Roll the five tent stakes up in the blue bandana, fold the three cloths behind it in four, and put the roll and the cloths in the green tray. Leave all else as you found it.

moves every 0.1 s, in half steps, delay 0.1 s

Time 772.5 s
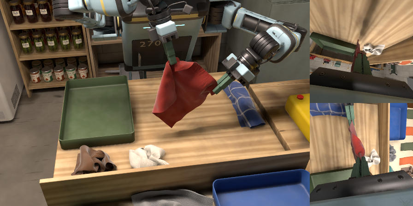C538 R509627465530594483527475407003e425594504 L547655471431570480527500404002e628642540

R494510501509498491500 L530456500504510484500
R494510503509498491500 L526456500504512484500
R494510503511498491500 L524456499504510484500
R494510501513498494500 L518456498502508484500e484458484
R494508501513498496500 L512456498502506484500e480456481
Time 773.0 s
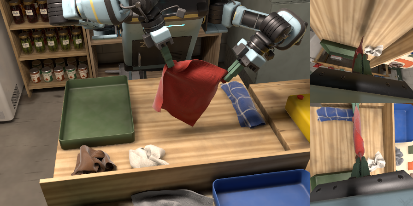C538 R508629465537593492527481406003e421598503 L553644471440579488519500402002e625635537

R494506501513496496500e494510497 L508456499502504484500e478458483
R492508501513496494500 L504456501502504484500
R494506501513498494500 L504456499502506484500
R494510499513498496500 L502462498502506486500
L502474500501502492500
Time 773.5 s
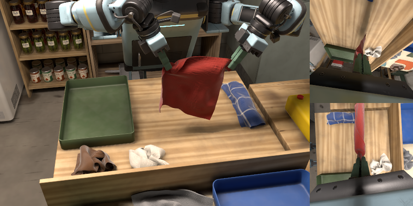C538 R506631466542591504529491405003e419602502 L555632471452587493514500401002e619624532

hold
hold
hold
hold
hold
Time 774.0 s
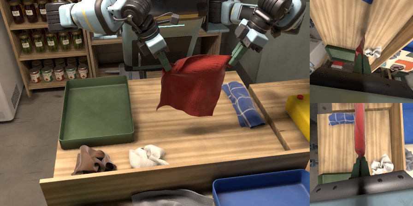C538 R506632465542591506529492405003e419603501 L555630471453588493514500401002e617621531

hold
hold
hold
hold
hold
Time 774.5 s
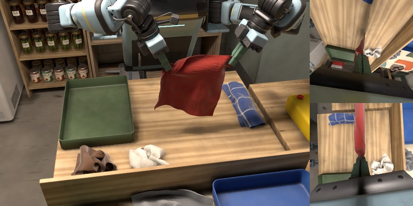C538 R506632466542591506529492405003e419603501 L555630471453588493514500401002e617621531

hold
hold
hold
hold
hold
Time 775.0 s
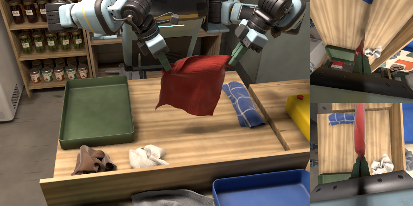C538 R506632466542591506529492405003e419603501 L555630471453588493514500401002e617621531

hold
hold
hold
hold
R507510481 L509510481498502498500
R515522462498500498500 L517520462496500497500
